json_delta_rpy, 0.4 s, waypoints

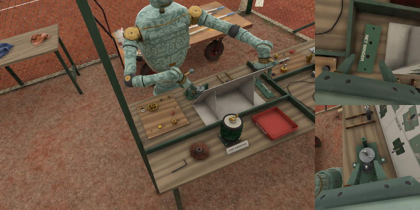R 460 11 64, 2 63 -78, 100 -4 0, 37. L 626 439 52, 30 -6 -95, -18 -98 0, 71. Base. Camera 1354 -483 1025, -66 16 -73, 39 91 -15

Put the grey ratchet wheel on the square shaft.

{"right": {"position": {"x": -0.6, "y": 0.2, "z": -11.3}, "grip": 0.25}, "base": {"forward": 0.1, "left": 0.2, "turn_left": 0.0}}
